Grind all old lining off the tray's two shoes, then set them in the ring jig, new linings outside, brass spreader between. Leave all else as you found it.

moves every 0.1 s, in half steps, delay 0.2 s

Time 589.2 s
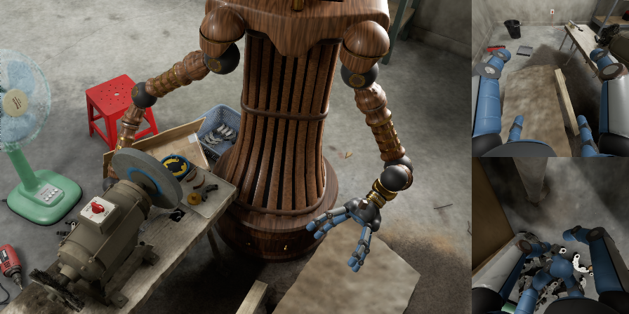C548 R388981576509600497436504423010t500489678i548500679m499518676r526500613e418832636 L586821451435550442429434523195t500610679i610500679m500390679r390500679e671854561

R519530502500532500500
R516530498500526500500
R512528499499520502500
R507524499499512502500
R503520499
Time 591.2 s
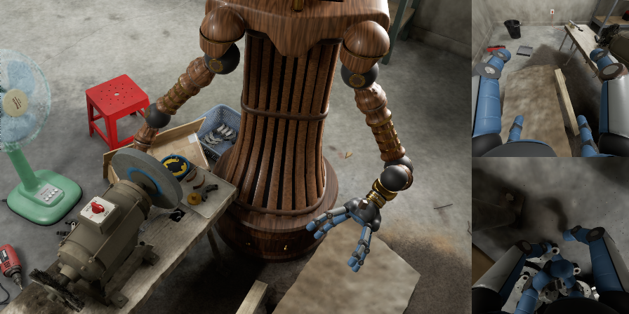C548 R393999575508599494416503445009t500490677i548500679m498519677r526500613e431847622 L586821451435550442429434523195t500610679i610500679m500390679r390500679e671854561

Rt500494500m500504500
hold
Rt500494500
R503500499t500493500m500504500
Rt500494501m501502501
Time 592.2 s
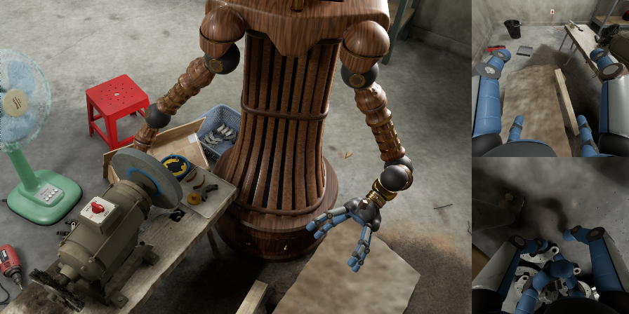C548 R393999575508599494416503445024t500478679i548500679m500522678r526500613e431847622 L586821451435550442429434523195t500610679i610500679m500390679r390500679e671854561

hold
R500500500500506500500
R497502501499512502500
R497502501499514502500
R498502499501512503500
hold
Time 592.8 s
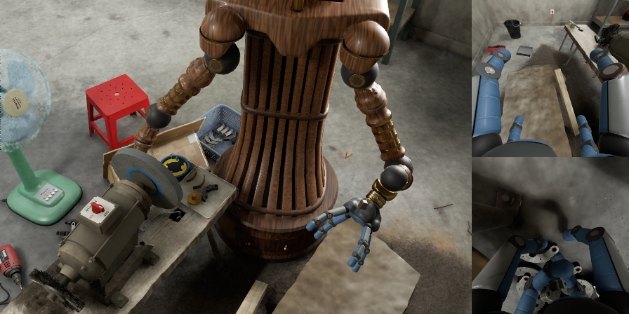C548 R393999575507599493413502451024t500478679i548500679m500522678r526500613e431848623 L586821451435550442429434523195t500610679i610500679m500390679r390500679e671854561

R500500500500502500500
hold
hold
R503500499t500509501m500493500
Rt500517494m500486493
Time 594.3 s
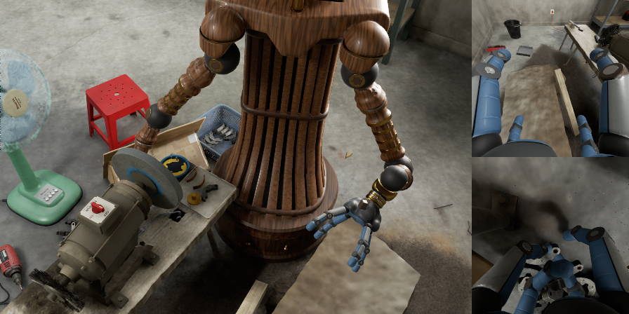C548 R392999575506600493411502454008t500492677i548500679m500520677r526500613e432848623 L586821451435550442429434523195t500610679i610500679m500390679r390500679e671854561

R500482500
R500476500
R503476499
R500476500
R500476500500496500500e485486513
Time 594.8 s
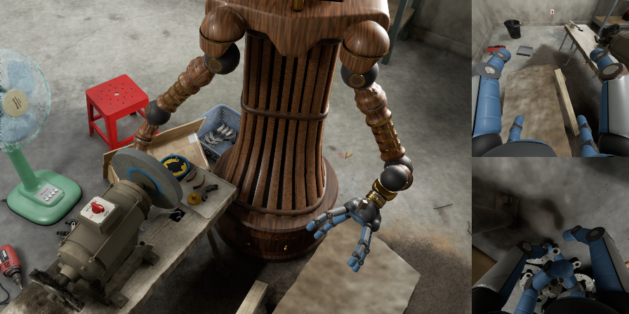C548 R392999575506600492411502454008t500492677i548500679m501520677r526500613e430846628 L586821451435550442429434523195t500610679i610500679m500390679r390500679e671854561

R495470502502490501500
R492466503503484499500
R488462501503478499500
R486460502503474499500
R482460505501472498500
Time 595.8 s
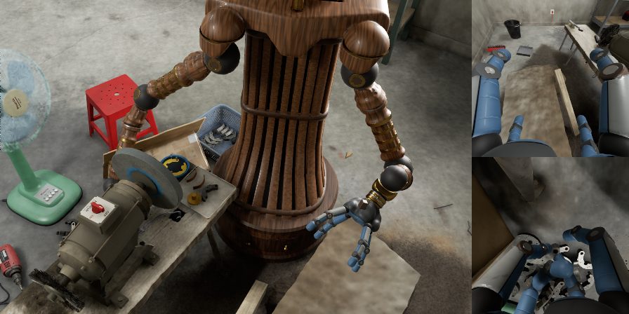C548 R385981577509600498438504422008t500492677i548500679m501520677r526500613e418832635 L586821451435550442429434523195t500610679i610500679m500390679r390500679e671854561

R476480509503462499500
R476480509503462499500
R477480507502462496500
R478480505502464496500e484486482
R488488503501478498500e489492486
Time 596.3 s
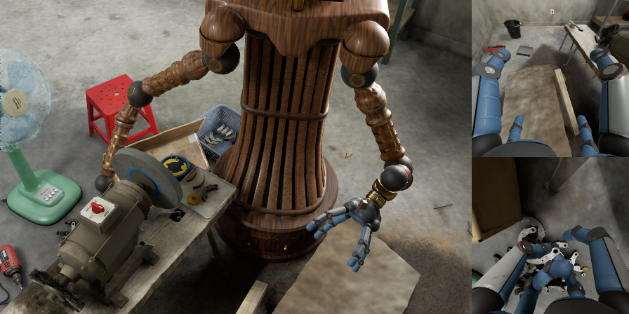C548 R379975579511599502471505404008t500492677i548500679m501520677r526500613e413827633 L586821451435550442429434523195t500610679i610500679m500390679r390500679e671854561

R497496501
hold
hold
hold
R500496500 L501500498
R500490500e503496497 L501494498e500490496
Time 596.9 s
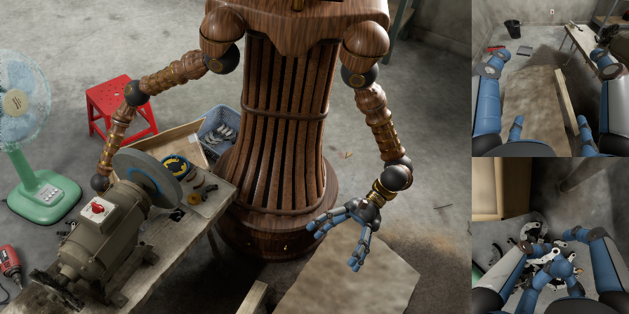C548 R377974580512599503481506402008t500492677i548500679m501520677r526500613e411825632 L586821451435550442429434523195t500610679i610500679m500390679r390500679e671854561

R500482500e504488495 L501488498e499482497
R503476499e504482495 L503482499e499474497
R503472499e504478495 L503476497e499470497
R500466500e504472495 L501470498e500464496
R500460500e502466496 L501464498e501460494
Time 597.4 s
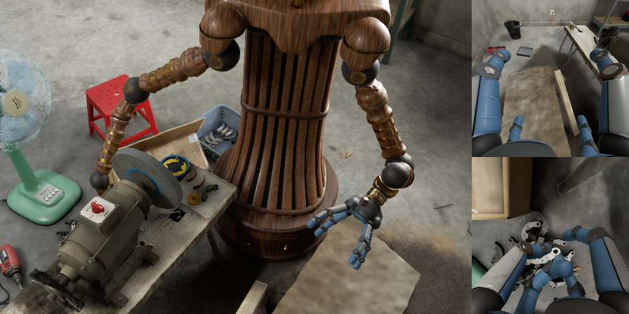C548 R377967580511599503480506402008t500492677i548500679m501520677r526500613e411820632 L586815451435550442429434523195t500610679i610500679m500390679r390500679e671849561

R501454498e500462500 L503458499e502456490
R501450498e501460503 L503454499e505454489
R501452498e502462501 L501458498e501456492
R502456501e503462497 L501462498e501456494
R503460499e502464495 L502464496e499458497
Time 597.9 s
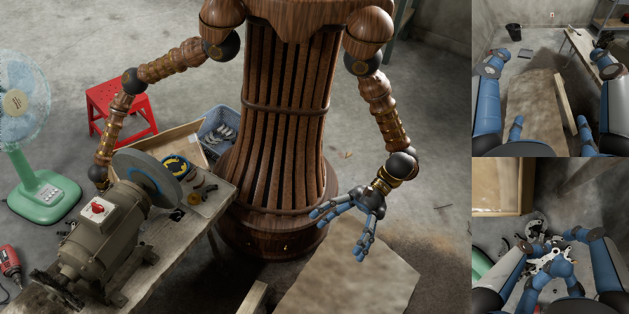C548 R377956580511599503481506402008t500492677i548500679m501520677r526500613e410808633 L586804451435550442429434523195t500610679i610500679m500390679r390500679e672837560

R501458498e503464497 L502462496e500458496
R501460498e504466495 L501464498e497460497
R500460500e504466495 L501464498e499458497
R503458499e503464497 L503462499e499458497
R502456501e503462499 L503460499e501456494
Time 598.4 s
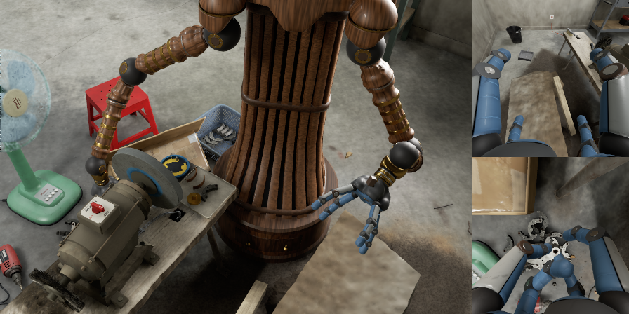C548 R377945580512599503480505402008t500492677i548500679m501520677r526500613e410797633 L586793451435550442429434523195t500610679i610500679m500390679r390500679e672826560

R500458500e502464496 L501464498e500458496
R501460498e504466495 L502466496e497460497
R501458498e503466497 L502462496e498458495
R502458501e503464497 L501462498e500458496
R502460501e502464495 L503464499e499458497
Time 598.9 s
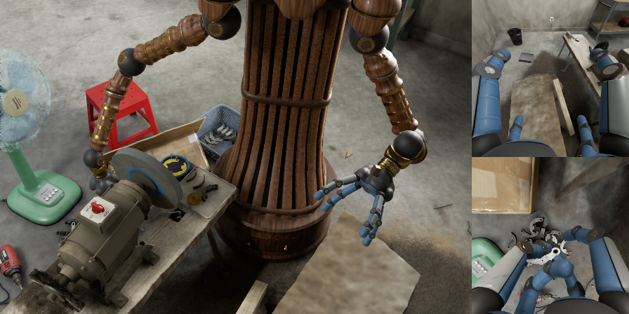C548 R377934580512599503481506402008t500492677i548500679m501520677r526500613e410785633 L586781451435550442429434523195t500610679i610500679m500390679r390500679e672815560

R503458499e502464496 L503462497e498458495
R501456498e503464497 L502462496e498458495
R501458498e504466495 L501464498e497458497
R501460498e505466494 L503464499e498460499
R501456498e503464497 L503460499e500458496
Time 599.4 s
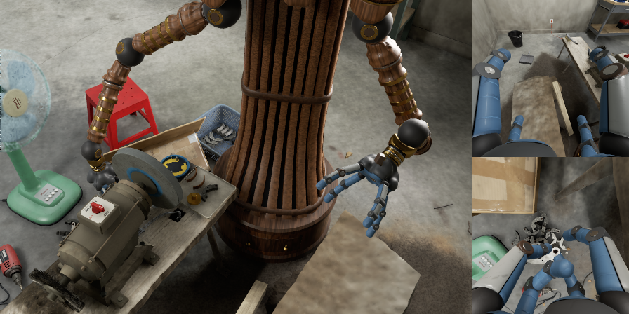C548 R377921580512599503481506402008t500492677i548500679m501520677r526500613e410774633 L586769451435550442429434523195t500610679i610500679m500390679r390500679e672803560

R501456498e503464497 L502462496e498458495
R502460501e502464495 L502464496e497458497
R503458499e502464495 L501462498e500458496
R501458498e503464497 L503462499e499458497
R501456498e503464497 L503462499e498458495
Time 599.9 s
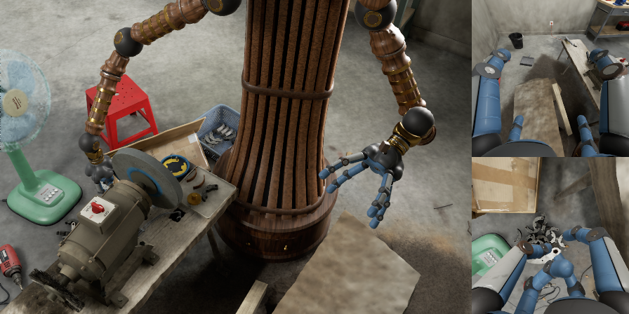C548 R377911580512599503481506402008t500492677i548500679m501520677r526500613e410763633 L586758451435550442429434523195t500610679i610500679m500390679r390500679e672792560

R503460499e504466495 L502464496e497460497
R500458500e503464497 L502464496e497458497
R503458499e503464497 L502462496e497458497
R500454500e501462498 L503460499e498456495
R503458499e502464496 L503462499e498458495
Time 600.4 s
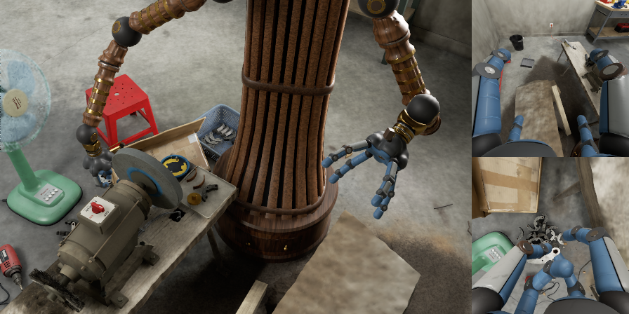C548 R377900580511599503480505402008t500492677i548500679m501520677r526500613e410751633 L586747451435550442429434523195t500610679i610500679m500390679r390500679e672780560

R501460498e502466495 L503464497e497460497
R503460499e504466495 L502464496e498460495
R501458498e503464497 L502464496e498458495
R503458499e503464497 L502462496e498458495
R503458499e504466495 L503462497e497460497
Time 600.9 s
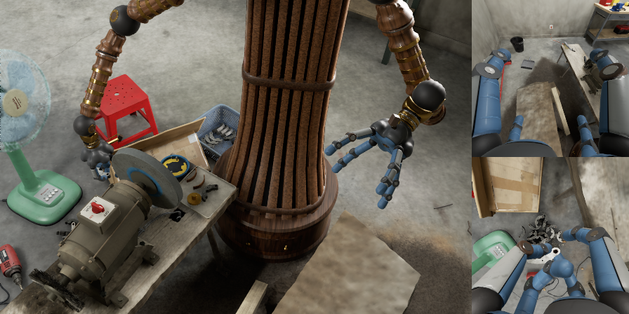C548 R377888580511599503480506402008t500492677i548500679m501520677r526500613e410740633 L586736451435550442429434523195t500610679i610500679m500390679r390500679e672769560

R501458498e503464497 L503462499e497458497
R501458498e504466495 L503464499e497460497
R501462498e505468494 L502468496e496462500
R503470499e507472490 L502474496e491464505
R503476499e505478489 L502480496e492472503
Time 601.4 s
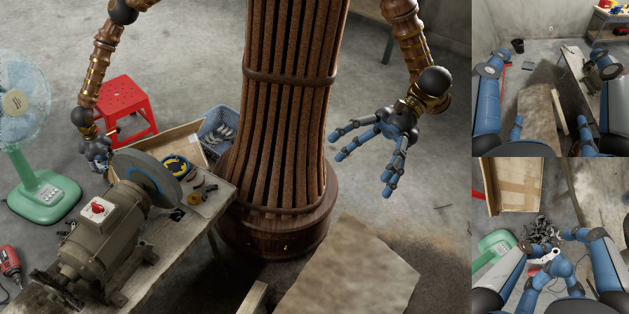C548 R377877580512599503481506402008t500492677i548500679m501520677r526500613e410729632 L586725451435550442429434523195t500610679i610500679m500390679r390500679e672758560

R503482499e505488494 L503488497e496482498
R500490500e503496497 L503494497e498492495
R500494500
hold
hold
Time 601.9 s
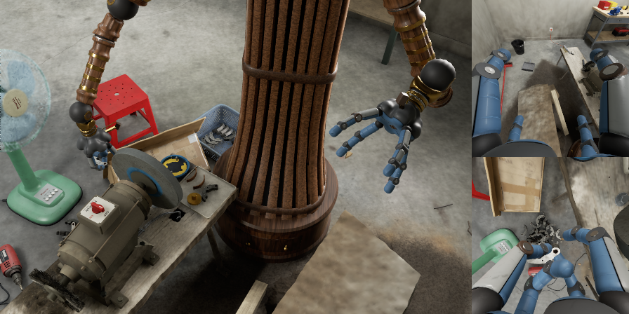C548 R377874580512599503480505402008t500492677i548500679m501520677r526500613e411725631 L586721451435550442429434523195t500610679i610500679m500390679r390500679e671754561

R533490524498498504500
R566480549497496507500
R580476560496494509500
R585478555494494508500
R589484542495496506500 L502504496
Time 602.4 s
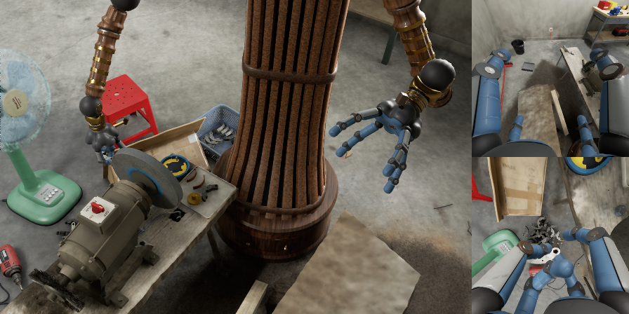C548 R387871588507600502483503401008t500492676i548500679m501520677r526500613e413720647 L586721451435550442429434523195t500610679i610500679m500390679r390500679e671754561

R594486529498494505500
R606492508500492504500e564526562
R611496493501494503500e598556561
R611498477502494501500e610570547
R608498469502492501500e583554524
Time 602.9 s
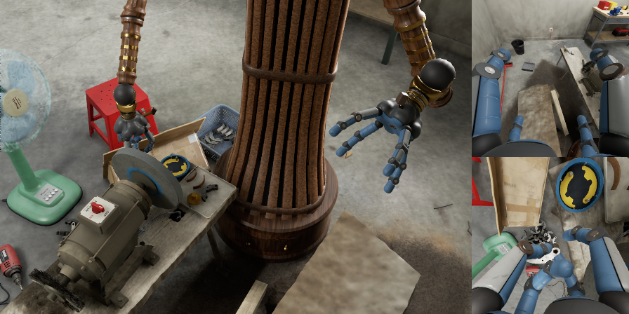C548 R414868594501600499489499401008t500492676i548500679m501520677r526500613e430724667 L586721451435550442429434523195t500610679i610500679m500390679r390500679e671754561

R607500462502492501500e550538505
R605502461502492501500e532530492
R603504456502492501500e526532485
R600504448502492501500e524534476
R597506440502492501500e521538468
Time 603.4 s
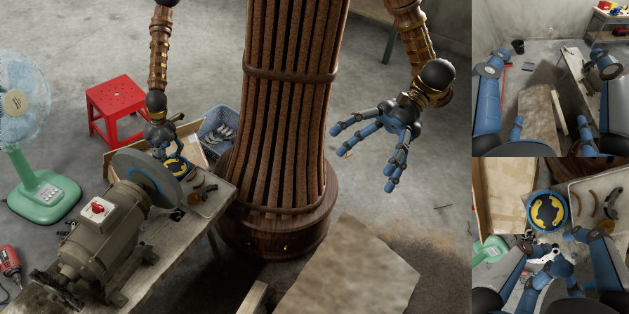C548 R442867585500600500496500400008t500492676i548500679m501520677r526500613e446736668 L586721451435550442429434523195t500610679i610500679m500390679r390500679e671754561

R594506437502492501500e520540461
R590508435500492500500
R588508434500490500500
R589508433500490500500
R589508433500492500500e524540445
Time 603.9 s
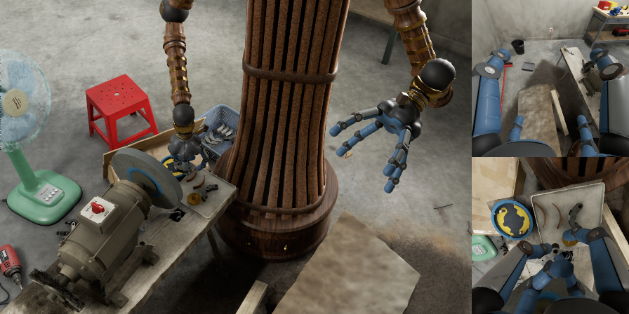C548 R467869568500600500504500400008t500492676i548500679m501520677r526500613e453749656 L586721451435550442429434523195t500610679i610500679m500390679r390500679e671754561

R582516438500492500500e524536445
R575528446e530534448
R557540460500496500500
R538546473
R518532488
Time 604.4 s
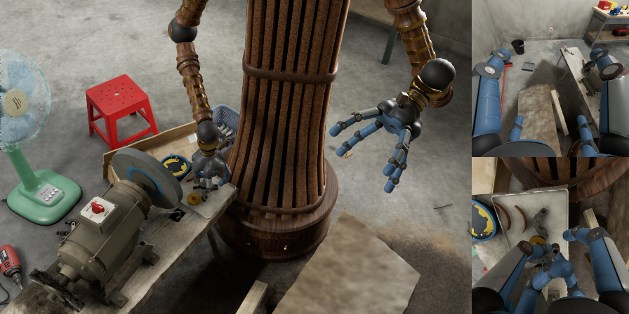C548 R489877552500600500511500401008t500492676i548500679m501520677r526500613e462759640 L586721451435550442429434523195t500610679i610500679m500390679r390500679e671754561

R506510496
hold
hold
hold
hold
hold
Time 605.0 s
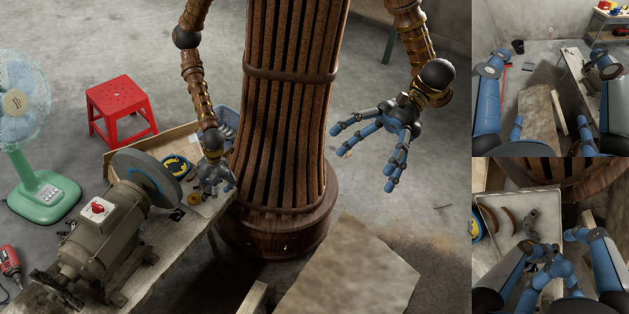C548 R490879551500600500511500401008t500492676i548500679m501520677r526500613e464761638 L586721451435550442429434523195t500610679i610500679m500390679r390500679e671754561

hold
hold
hold
hold
R501502498
R501504498
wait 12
Rt500510494m500488494
hold
hold
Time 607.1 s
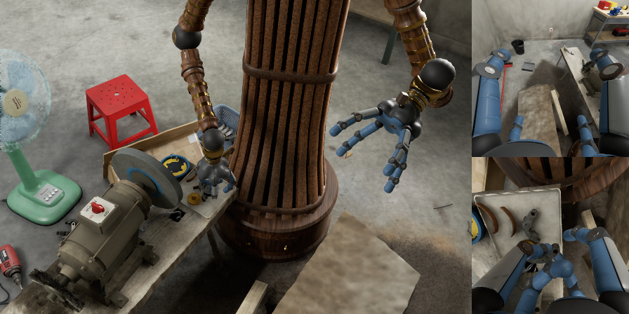C548 R490880551500600500511500401008t500492676i548500679m501520677r526500613e464761638 L586721451435550442429434523195t500610679i610500679m500390679r390500679e671754561

Rt500511493
hold
Rt500507495m499492496
hold
hold
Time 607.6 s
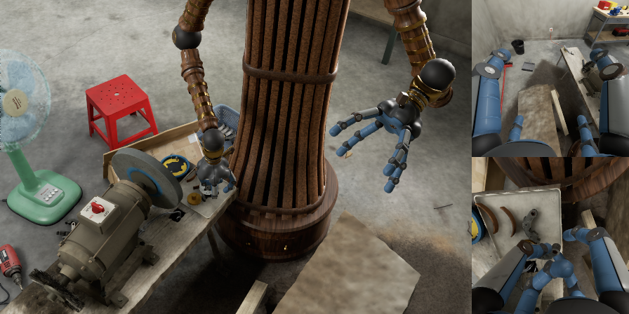C548 R490880551500600500511500401009t500491677i548500679m501521678r526500613e464761638 L586721451435550442429434523195t500610679i610500679m500390679r390500679e671754561

hold
R501498498497500488500
R500496500493500477500
R497494501489500471500
R498494499489500471500
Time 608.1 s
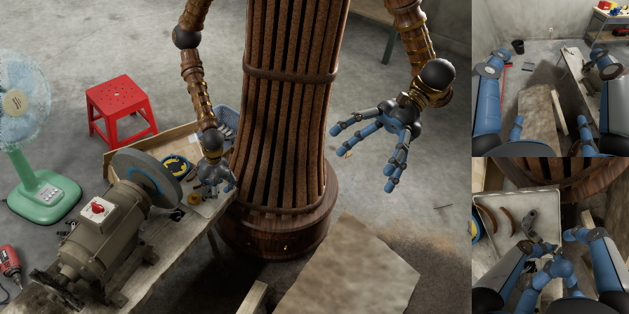C548 R490879551506600498511497401010t500491677i548500679m501521678r526500613e462760640 L586721451435550442429434523195t500610679i610500679m500390679r390500679e671754561

R498494499489500471500
R498496499490500469500e464478517
R498496499490500469500
R498496499489500471500
R498496499489500471500
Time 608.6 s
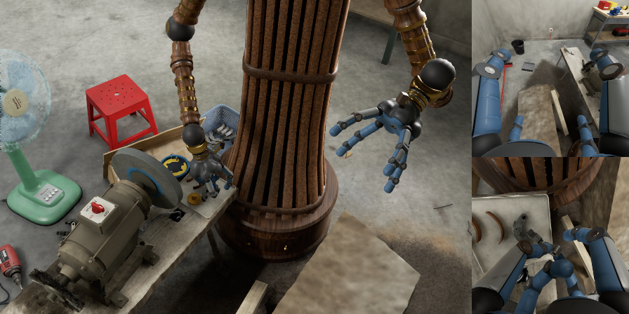C548 R491877551533594488508485401010t500491677i548500679m501521678r526500613e455755644 L586721451435550442429434523195t500610679i610500679m500390679r390500679e671754561

R496496500491500472500
R498498499493502482500
hold
hold
hold
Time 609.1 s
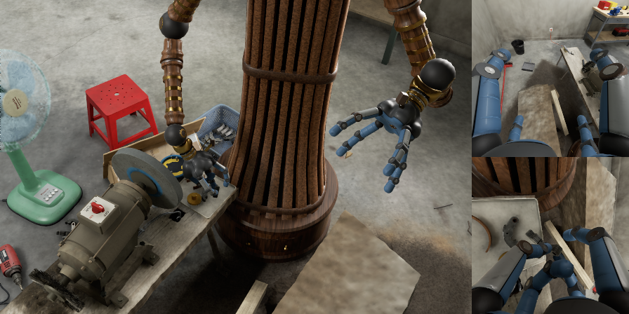C548 R491876551552583481503475403010t500491677i548500679m501521678r526500613e452753645 L586721451435550442429434523195t500610679i610500679m500390679r390500679e671754561

hold
Rt500504497m500495497
hold
hold
hold
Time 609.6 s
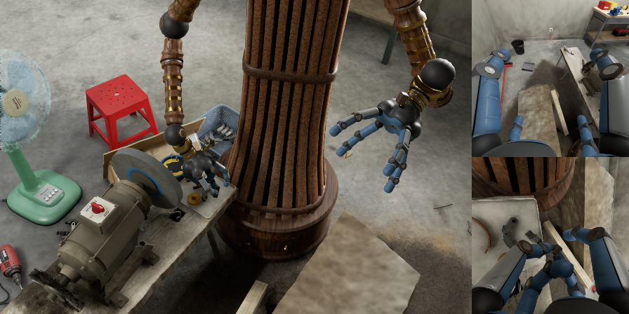C548 R491876551552583481503475403011t500491676i548500679m501521678r526500613e452753645 L586721451435550442429434523195t500610679i610500679m500390679r390500679e671754561

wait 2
R509506504506492496500
R516512509510486491500
R519514511511486490500
R517516510511486490500
R514520508510488491500e495510463
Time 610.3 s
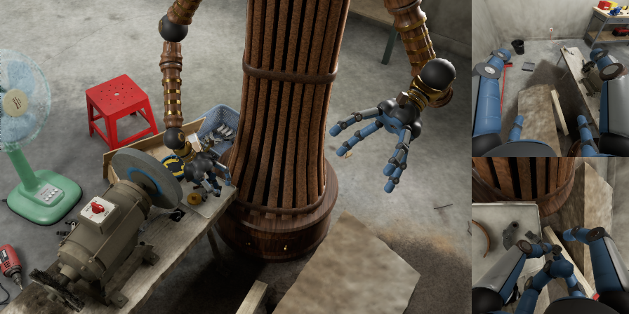C548 R494878553557581489510481402011t500491676i548500679m501521677r526500613e451755640 L586721451435550442429434523195t500610679i610500679m500390679r390500679e671754561

R509522504507492494500
R505522502505496498500
R503522499
R500518500
R500514500
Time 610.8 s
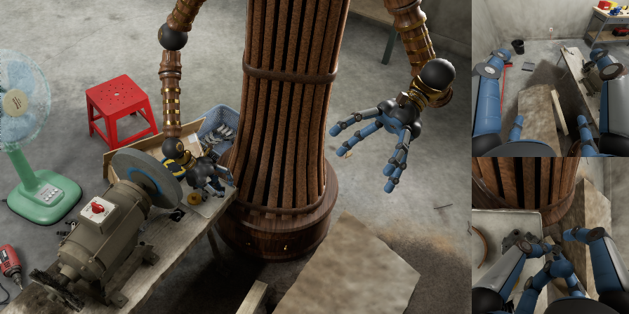C548 R496884554561579498515486402011t500491676i548500679m501521677r526500613e452758632 L586721451435550442429434523195t500610679i610500679m500390679r390500679e671754561

R501512498
R502510496
hold
hold
hold
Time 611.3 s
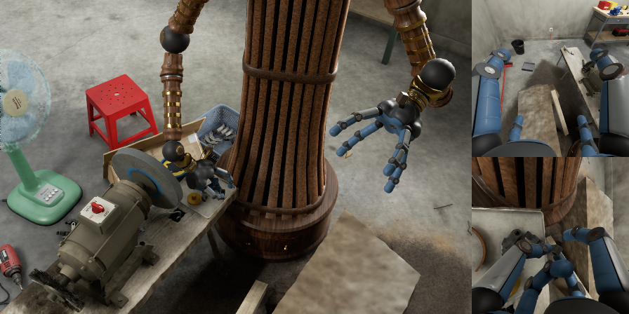C548 R496886554561579498515486402010t500491676i548500679m501522678r526500613e453759630 L586721451435550442429434523195t500610679i610500679m500390679r390500679e671754561

Ri503500501
hold
Ri503500501
Ri504500501
Rt500503498m500496498
Ri504500501
Ri504500501
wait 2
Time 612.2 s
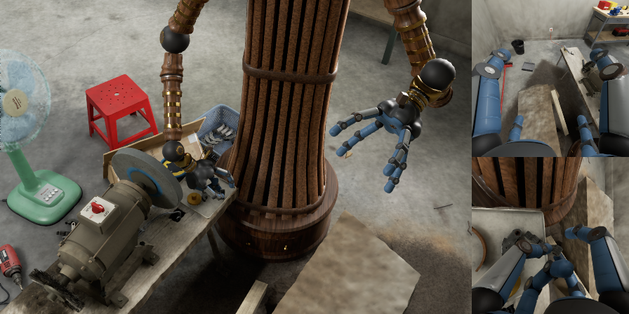C548 R496886554561579498515486402011t500492676i555500681m501522678r526500613e453759631 L586721451435550442429434523195t500610679i610500679m500390679r390500679e671754561

R500502500
R500504500
R496504498498502505500
R495500498496504509500
R492500499497504512500
R493502497499504513500
